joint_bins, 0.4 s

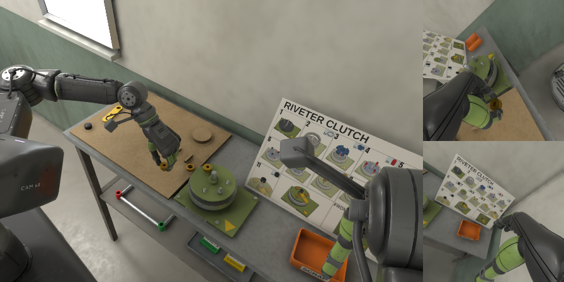R joints 6 125 38 98 -61 87 -152, 356 -338 383, 0 0 -100, 100 0 0, 96, tips 15 -12 123, 21 106 124, 4 106 125, -13 107 122, -28 104 102. L joints 106 55 -100 111 118 -58 -32, 417 135 88, -1 0 -100, -16 99 0, 9, tips 15 -30 124, 16 -64 125, 6 -44 68, -10 -40 60, -21 -40 54. Torso joints 321. Base. Camera 79 -305 736, 56 44 -70, 67 -74 7

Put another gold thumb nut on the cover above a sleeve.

128 128 128 129 128 128 128 255 128 128 128 128 128 128 128 128 128 128 128 128 128 128 128 130 75 136 98 141 125 125 0 128 128 128 128 128 128 128 128 125 128 127 127 128 128 126 129 128 128 128
